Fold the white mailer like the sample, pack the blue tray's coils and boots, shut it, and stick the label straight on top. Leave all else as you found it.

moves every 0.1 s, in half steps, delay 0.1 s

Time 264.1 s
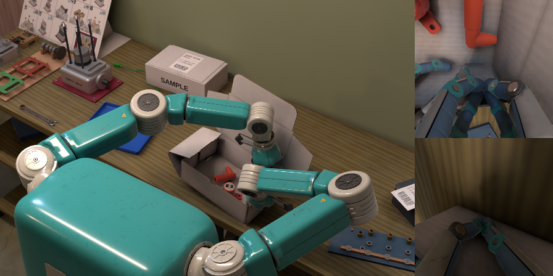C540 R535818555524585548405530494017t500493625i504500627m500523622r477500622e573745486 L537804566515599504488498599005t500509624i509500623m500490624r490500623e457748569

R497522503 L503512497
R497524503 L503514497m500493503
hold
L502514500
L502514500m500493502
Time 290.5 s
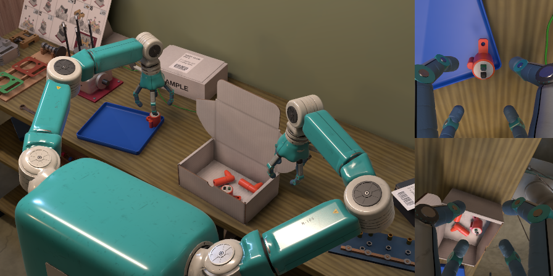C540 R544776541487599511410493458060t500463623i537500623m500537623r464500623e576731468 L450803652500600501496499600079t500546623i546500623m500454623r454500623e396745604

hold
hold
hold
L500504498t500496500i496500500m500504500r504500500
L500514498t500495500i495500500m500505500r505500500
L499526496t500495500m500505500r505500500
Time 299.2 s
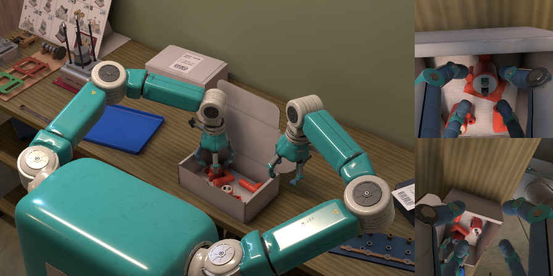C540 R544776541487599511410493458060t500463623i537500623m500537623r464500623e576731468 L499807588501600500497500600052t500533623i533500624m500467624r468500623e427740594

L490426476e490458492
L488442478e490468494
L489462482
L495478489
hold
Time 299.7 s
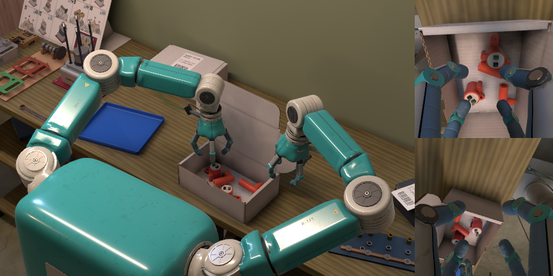C540 R544776541487599511410493458060t500463623i537500623m500537623r464500623e576731468 L497794583501600500496500600052t500533623i533500624m500467624r468500623e425732592

hold
hold
R500492500500494498500t500504499i495500499m500495499r504500499 L493492506500506500500t500501500i501500500m500499500r499500500
R500486502499486496500t500514496i481500495m500480494r519500495 L487482514500512500500
R504478507498478492500t500505499i494500499m500493499r507500499 L477470524500520498500
R507472511498470490500t500498501i503500501m500504501r497500501 L469458533500528498500
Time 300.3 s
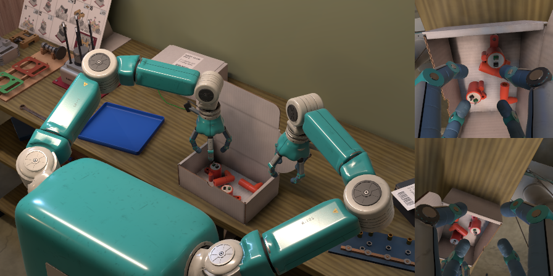C540 R545774542488599510412494453048t500468622i531500622m500530622r469500622e576731469 L495793584501600500501500600053t500533623i533500624m500467624r467500623e423732593

R511468518498460490500e485484529 L459446543500536498500
R515468527497456488500 L453438551501542496500
R521474542497454488500i502500501 L448432556501546496500e443482510
R524484554498454492500 L450434556499546496500e450484506
R527494559501460496500 L463440557499546496500e466490504
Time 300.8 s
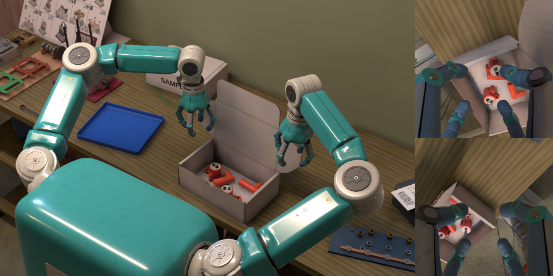C540 R549767550495600504437500422054t500467623i533500623m500534623r467500623e570729481 L483777598503600499539500592054t500534623i534500624m500466624r467500623e408728597

R524500556501468498500 L477450555501546498500
R517502543501476498500 L501462553501546498500
R511502528502484500500 L523476550501544498500
R507500513502492500500 L539490542501538498500
L546498534502530500500
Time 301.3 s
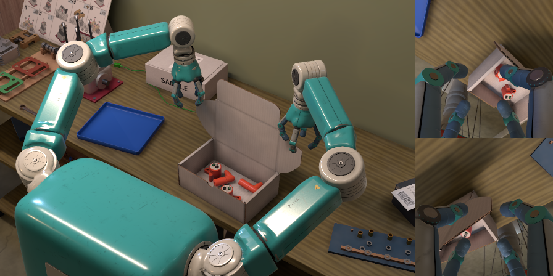C540 R555768562496600504458501409054t500467623i534500623m500534623r467500623e566731490 L482767613505600496572499569054t500534623i534500624m500466624r467500623e413729596

R498496499 L537502524502522500500
L526502514502514500500
L512500507
L502496501
hold
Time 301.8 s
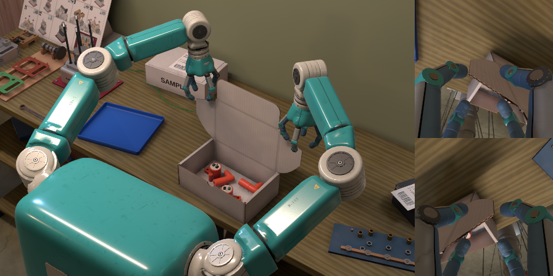C540 R555768562496600504458502409054t500467623i534500623m500534623r467500623e566731490 L490768618504600497582499558054t500534623i534500624m500466624r467500623e422731593

hold
R500502500500496500500t500504500i496500500m500496500r503500500 L498502499500504498500t500495500i494500500m500505500r505500500
R500508500500488500500t500505500i495500500r504500500 L497508497500506498500t500494500m500506500
R498516500500478500500t500505500i495500500m500496500 L495516497500508500500t500494500i493500500m500506500r505500500
R498520500500472500500t500505500i495500500m500496500r504500500 L495520497502512500500t500494500i493500500m500506500r505500500
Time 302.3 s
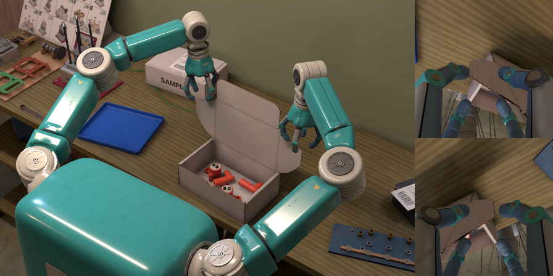C540 R555769562496600503464502407047t500471623i530500623m500531623r469500623e567732491 L489769618505600496583498555045t500529623i529500624m500470624r470500623e421732594

R498520500500474498500t500505500i495500500m500496500r504500500 L495520497502512500500t500494500i493500500m500506500r505500500e487502505
R498516500500480498500t500505500i495500500m500496500 L495518497500510500500t500494500i493500500m500506500r505500500e491504504
R500510500502488500500t500505500i495500500m500496500r504500500 L497512497t500494500i493500499m500506500r505500500
R500506500t500505500i495500500m500496500r504500500 L498508499500502500500t500494500i493500499m500506500r505500500
R500504498500500500500t500505500i495500500m500496500 L498506499t500494500i493500500m500506500r506500500
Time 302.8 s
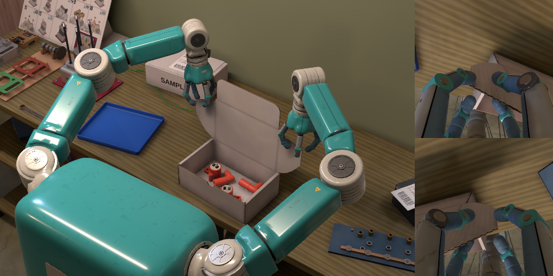C540 R555774563496600503481502402034t500478623i523500623m500525623r474500623e567735491 L489774617504600496588498548027t500520624i520500624m500479624r477500623e419734596

R500504498t500505500i495500500m500496500r504500500 L498504499t500494500i494500500m500506500r506500500
R500504498t500505500i495500500m500496500r504500500 L500504498t500494500i494500500m500507500r506500500
R500504498t500505500i494500500m500496500r504500500 L500504498t500494499i493500499m500507499r506500499
R500502498t500505500i494500500m500495500r504500500 L500504498t500494499i493500499m500507499r507500499
R498500499502502500500t500505500i494500500m500495500r505500500 Lt500495500i492500499m500506499r507500499
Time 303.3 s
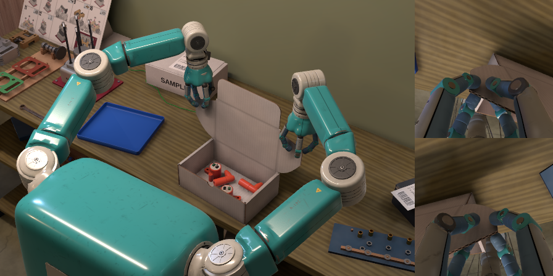C540 R555776563496600503481502402021t500486623i516500624m500520623r479500623e568736491 L489776617504600496588498548009t500510623i513500624m500488624r483500624e419734596

R497500497502506500500t500505500i494500500m500495500r505500500 L497502497501498498500t500496500i492500499m500505500r507500499
R497498495502508500500t500505500i494500499m500495500r505500500 Lt500496500i491500498m500505500r508500499
R494498493502510500500t500505500i493500499m500495500r505500500 L495502495500496498500t500501500m500500499r509500499
R492498494502514500500t500505500i493500499m500495500r506500500 L496502493500492498500m500500499r510500498
R487498491504526501500t500505500i493500499m500495500r507500499e506490484 L493502487501482498500r511500497
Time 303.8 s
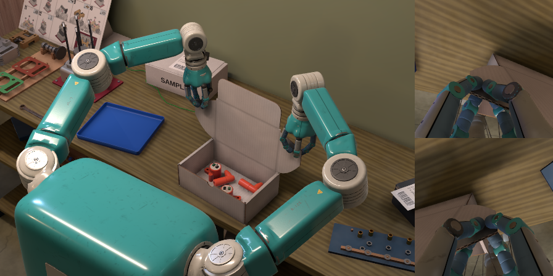C540 R554776562497600505474504403006t500493624i510500624m500513623r482500624e569736489 L488776617506600497587496550003t500507624i511500626m500491624r485500626e416734597

R482496486506538500500t500501500i493500499m500495500r508500499 L489502480502472493500t500498499i492500496m500503499r508500496
R475498484509548502500t500500499i493500498m500494500r508500499 L489502472502460491500t500492496i484500492m500510495r515500492
R471498485511556501500m500499499r510500498 L489500466500448490500t500488493i477500486m500517490r522500487
R468498489513558503500r510500498 L493498465497442488500t500486491i473500482m500520487r525500484e461482501
R467498494514560505500r511500498 L495498464497440486500t500487492i474500483r524500485
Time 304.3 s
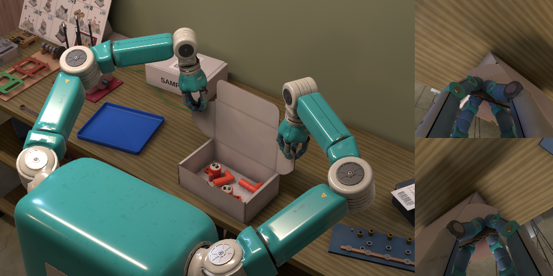C540 R548776558499599513438510422003t500493624i511500627m500509624r485500626e571733483 L486777610514599502564490576000t500506623i509500625m500493623r489500625e406731599

R466498496512560507500t500503499i490500496m500497499r508500497e499484488 L499498465495442487500i475500484
R467498500512558507500t500508496i483500491m500490495r515500492 L504496468493442487500r522500486
R466498504513558509500t500513492i475500485m500483490r522500486 L509496469492442485500
R469498508515558511500t500515490i472500482m500480487r525500483 L513496470492442484500
R470498512515558511500i474500483m500481488r524500484 L515498471490444484500
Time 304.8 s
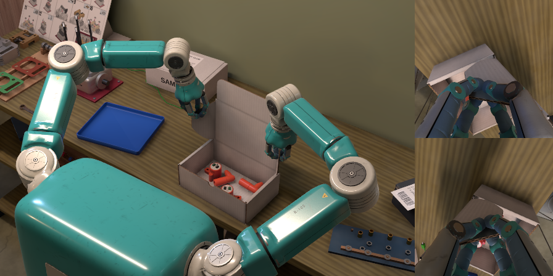C540 R540776558503597524406511467000t500494623i509500626m500508622r489500625e571730481 L487776602524597508514489598000t500506623i508500625m500493623r490500624e402728598

R470496514516558513500t500514491r523500485 L518498473488444484500e499486494
R473496517516558515500 L521496476487444483500
R476496518517558516500e490488509 L524496480487444481500
R479496522517556516500 L525498483485444481500
R481496523519556518500 L526498487485444481500
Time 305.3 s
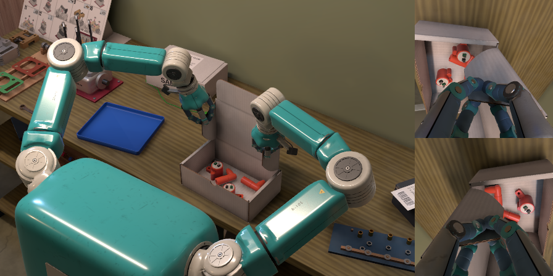C540 R533776563506594535402499520000t500495623i509500626m500509623r489500625e568727484 L493777596534593513462501593000t500505622i509500625m500491623r490500624e403726597

R487496524519554518500m500479486 L527496491485448481500r521500487
R491496523517548518500 L525496492485452481500m500522485
R492496518514536513500t500512493m500477485 L519498495488464484500
R495498512509524510500 L512498497491476488500
R495496505506512507500 L505498497
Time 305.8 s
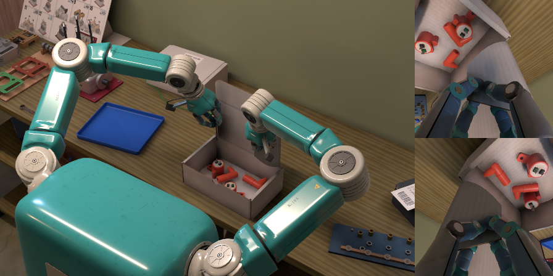C540 R530776570510590543420482557002t500495623i508500626m500510624r489500625e566727487 L500777595540590518430518569002t500505622i509500625m500490624r490500625e406725596

Ri475501484m500476484r522501486 Li476499485m500524484r521499487
R498496499 L501496496500500498500
Ri475501484m500476483r522501486 Li477499485r521499487
Ri476501484r522501486 L500496498i477498485m500524483r521498487
Rt500509495i481501489m500481488r517501490 Lt500491495i482499489m500519488r516499491
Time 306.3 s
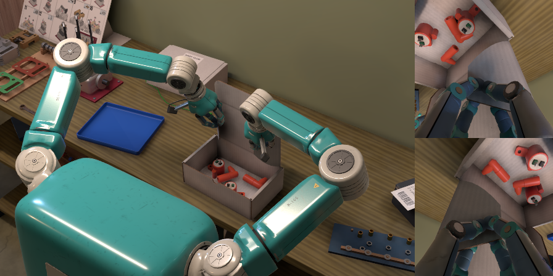C540 R530776570510590543422480560002t500495623i508500626m500510624r489500625e566727487 L500777595541589519428519566002t500505622i508500625m500490624r490500625e407725596

R499496496501494498500t500503499i493500497m500493497r506500498 L496498499500506500500t500497499i494500497m500507497r506500498e494496500
R500496492499486496500t500499500i501500500m500501500r499500500 L494496500502514501500t500501500i501500500m500499500r499500500
R502496485494476493500t500498500i502500500m500502500r498500500 L487496499508524506500t500502500i502500500m500498500r498500500
R503496481491468490500t500497499i503500499m500503499r497500499 L482496501511532510500t500504500i503500500m500497500r497500500
R505496478488464486500t500496499i504500499m500504499r497500499 L476496502511536512500t500504499i504500499m500496499r496500499
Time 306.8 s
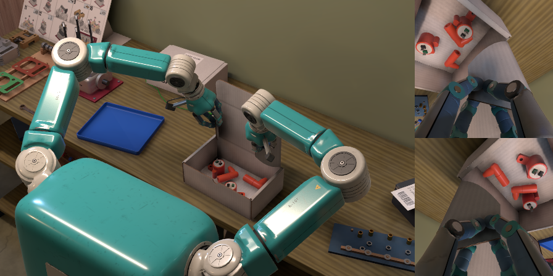C540 R531776568508591541413486547007t500492623i510500626m500513624r486500626e568728486 L498777595539591516439512578007t500508623i511500625m500488625r487500625e405725596

R509494477488460484500t500487500i514500498m500511499r490500498e503494489 L474496504512540514500t500513500i514500498m500490499r490500498
R511494477488458486500t500480500i523500496m500517499r483500497e505494486 L477494506512542514500t500520501i523500497m500483499r481500497
R513492478486458487500t500477501i530500495m500521500r480500499 L480492509512542514500t500522501i529500495m500480499r480500498
R516490480486458487500t500485500i520500497m500514500r486500500 L478490512512542514500i518500498r486500499
R515486484489458488500i507500501r493500500 L479486514512542514500i506500501m500492500
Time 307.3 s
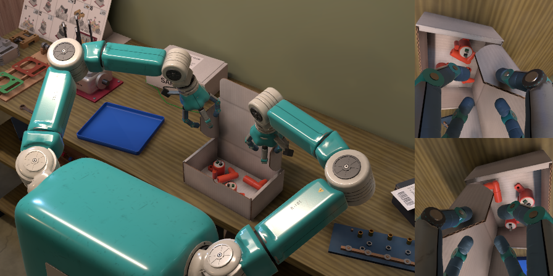C540 R534775562506594533401502510052t500468623i537500621m500533624r467500623e569727483 L492776597532594512472498596050t500532623i537500621m500468623r467500623e402726597

R515476486489460490500i498500502 L483476513509540512500i498500502r498500501
R515468486489464490500t500499500i496500502 L486468512507536511500m500499500
R514462488492470492500 L488462511506530509500e500486494
R510460491495476495500 L490460509506524507500
R507468494497484497500i499500500 L493468506505516505500
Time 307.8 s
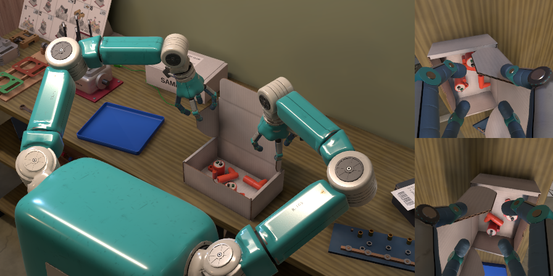C540 R538767559504596527403510479056t500465623i535500623m500535623r465500623e569726481 L488768601526596509503490599056t500535623i535500623m500466623r465500623e402724596

R503480497498490499500 L497480503503510503500
R502488500 L498488500
R500494498
L500496498
hold
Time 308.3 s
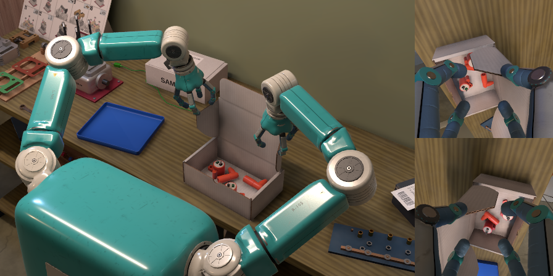C540 R539765559503597526404510474056t500465623i535500623m500535623r465500623e569725481 L487765601525596508508489599056t500535623i535500623m500465623r465500623e402723596

R498500499500500498500 L500496498
R493504489503502495500 L503484495500498498500
R486512479506506492500 L510468491499496494500
R479526464513510486500 L518444483500494492500
R472540455516512482500e506490474 L527426477500492490500
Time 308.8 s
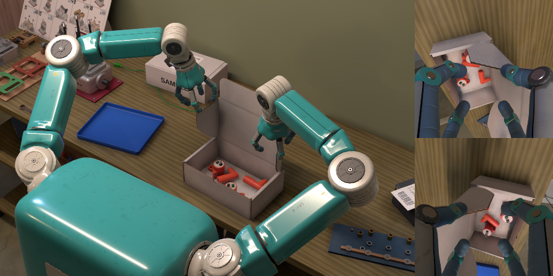C540 R536768555510595530404517479056t500465623i535500623m500535623r465500623e570725478 L490759600528596509505489599056t500535623i535500623m500465623r465500623e404721595

R471556460517514479500 L540422471499490488500
R475568475519514479500 L554428470499490486500e542470471
R480584495518514481500 L571444472497490488500e557474465
R487588507516512483500 L583460477498490490500
R496584516513510486500 L585478487498492492500
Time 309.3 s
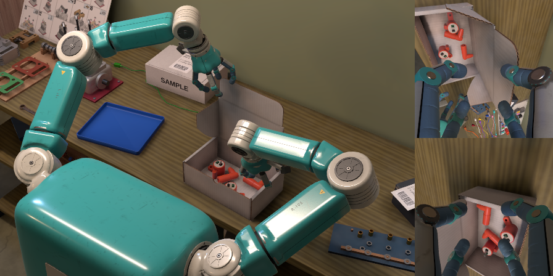C540 R531788550531585543407537495056t500465623i535500623m500535623r465500623e569728483 L507742593537592510495491599056t500535623i535500623m500465623r465500623e417715586

R503574520510508489500 L580490497500496494500
R512562522 L561498505501498496500
R516550521 L539502507
R517544520502500500500 L517502504
R515540519 L504498501
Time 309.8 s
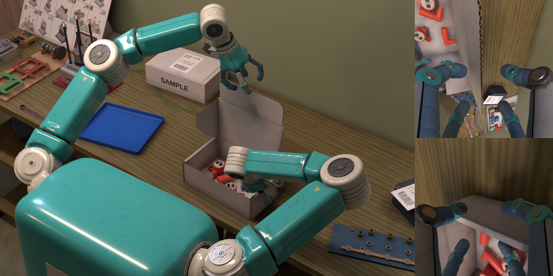C540 R534805556537581545409541501056t500465623i535500623m500535623r465500623e569738490 L521742594540591511492491599056t500535623i535500623m500465623r465500623e432717580

R512530514
R508518508
R503506503
hold
hold
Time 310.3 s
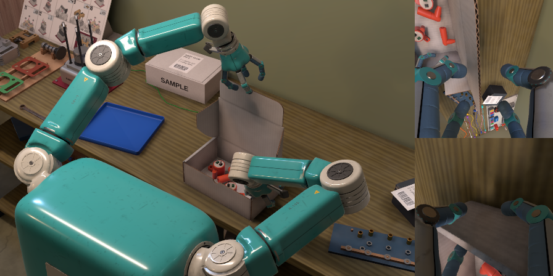C540 R536810559537581546409541501056t500465623i535500623m500535623r465500623e569742492 L521742594540591511492491599056t500535623i535500623m500465623r465500623e432717580

Rt500504500i496500500m500495500r504500500 L498502499t500496500i496500500m500504500r505500500
Ri495500500r505500500 L500508498t500495500m500505500r506500500
Rt500504500i495500500m500494500r505500500 L500516500t500495500i496500500m500505500r506500500
Rt500504500i495500500m500494500r505500500 L500522500t500495500i496500500m500505500r506500500
Rt500504500i495500500m500494500r505500500 L500522498t500495500i496500500m500505500r506500500
Rt500504500i495500500m500494500r505500500 L500520498500498500500t500495500i496500500m500505500r506500500
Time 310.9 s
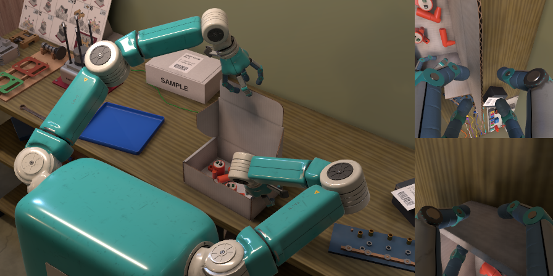C540 R536810559537581546409541501043t500471623i529500623m500528623r471500623e569742492 L521747594540591511492491599043t500528623i530500623m500471623r472500623e431719582

Rt500504500i495500500m500494500r505500500 L500514498t500495500i496500500m500505500r506500500
Rt500504500i495500500m500494500r505500500 L500510500t500495500i496500501m500505500r506500500
Rt500504500i495500500m500494500r505500500 L500506498t500495500i496500501m500505500r506500500e498498500
Rt500504500i495500500m500494500r505500500 L500502498t500495500i495500500m500505500r506500500
Rt500504500i495500500m500494499r505500500 L498500499t500495500i494500500m500505500r506500500
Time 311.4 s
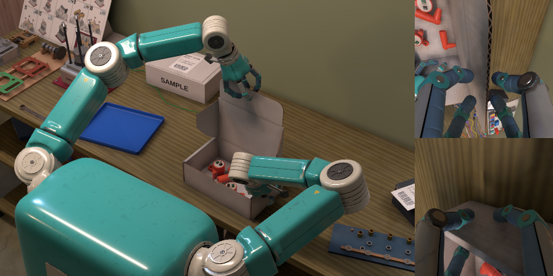C540 R536810559537581546409541501029t500477623i522500623m500520624r478500623e569742492 L522750594540591511491491599028t500520623i524500624m500479623r481500624e430720583

Rt500504500i495500500m500493499r505500500 L498502499t500495500i494500500m500506500r506500500
Rt500504500i495500500m500494499r505500500 L498502499t500495500i494500500m500506500r506500500
Rt500504500i495500500m500494500r505500500 L500502498t500495500i494500500m500506500r507500500
Rt500504500i495500500m500499500r505500500 L500502498t500495500i494500499m500506499r507500499
R500498498t500504501i500500499r505500500 L499502496t500495500i494500500m500506500r507500499
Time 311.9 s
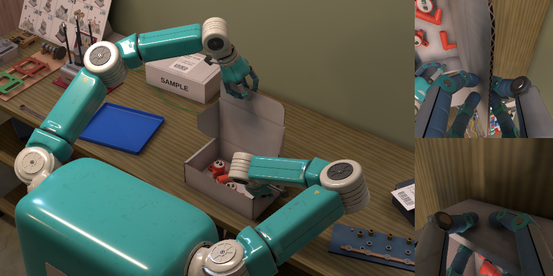C540 R536810559537581546409541501017t500483623i516500624m500514624r485500623e569742492 L521752594540591511491491599012t500512623i516500624m500486624r489500624e430721583

R500500498t500501500i498500499m500498499r502500499 L497500497501500498500t500495500i494500500m500506500r503500499
Rt500505497i490500495m500489495r508500495 L497500495503500497500t500495500i500500499m500500499r501500499
R498502499t500510494i482500491m500482490r515500491 L495500495505500497500t500497498i495500497m500505497r507500496
R500502498t500513492i479500488m500479487r520500488 L494502491509500494500t500493495i487500493m500512493r516500492
R500502498t500512493i480500489m500480488r518500489 L488502484517500485500t500488492i480500489m500519489r522500487
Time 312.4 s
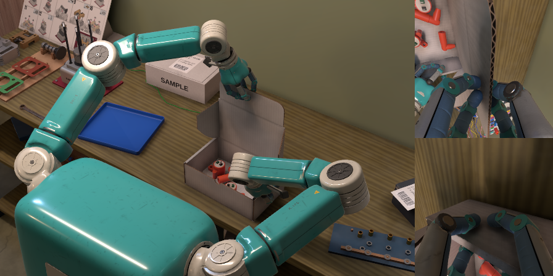C540 R536811559537581546409541501012t500486623i514500623m500511623r488500622e569742492 L521752594541590513491489599005t500508624i513500623m500489623r491500624e428720584

Rm500481489 L482506478524500480500t500487492i479500488m500520488r523500486
Rt500511494i481500490r517500490 L479512474531500476500e447476509
Re497496503 L477518475535500475500r522500486
L477526475534500473500
L480534478534498473500
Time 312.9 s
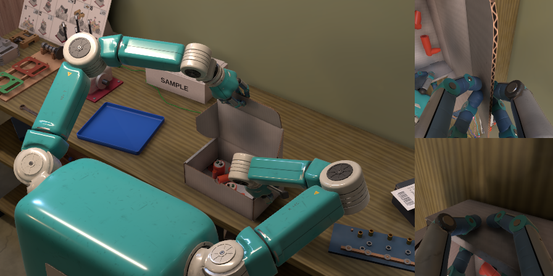C540 R536811559537581546409541501011t500487622i513500623m500511623r488500622e569742492 L516754588559573535487466593003t500508623i512500623m500491623r492500624e414714587

L483542482534498473500
L486546487534500473500i483500490
L490548492534500473500
L493548496534498473500
L498548500534498473500
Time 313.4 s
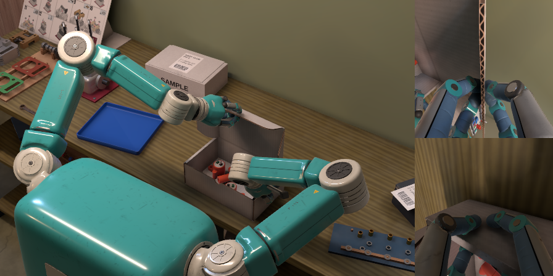C540 R536811559537581546409541501011t500487622i513500623m500511623r488500622e569742492 L513762583574540554475442578002t500507622i509500622m500492623r493500623e415719590

L501548504534498471500
L504548507534498471500
L505546511532498473500i485500491m499520487r521500486
L507546513531498476500m499520487e546562501
L508544515527498477500m498521486
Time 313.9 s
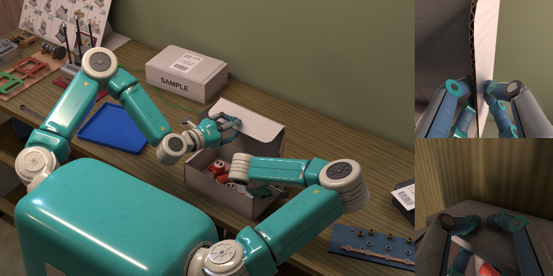C540 R536811559537581546409541501011t500487622i513500623m500511623r488500622e569742492 L514771584580499560457429556003t500507622i510500623m500490624r493500624e427734592

L508536515518498483500i484500490m498521486
L505528511510498491500m498521486
L501522506503498497500m498522486
L499518504i484499490m498522486r521499486
Li484499490m498522485r521499486
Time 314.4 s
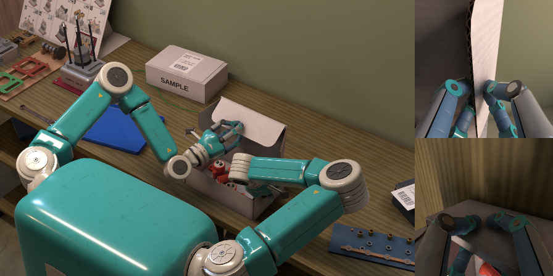C540 R536811559537581546409541501011t500487622i513500623m500511623r488500622e569742492 L515775586578478559447427543004t500507622i510500623m500489624r493500624e431741592

Li484499490m498522485r521499486
Rt500508495i485501492m500486492r513501493 L499514502493500506500t500491494i487499492m498517489r516499490
Rt500503499i495500498m500495498r505500498 L496510501490500509500t500497498i496500498m499506497r506500497
Rt500499500i501500500m500501500r499500500 L496504499484500512500t500501500i501500500m500499500r499500500
Rt500498500i502500500m500502500r498500500 L493492496478500518500t500502500i502500500m500498500r498500500
Rt500497500i503500500m500503500r497500500 L491482490471500524500t500502500i503500500m500497500r497500500
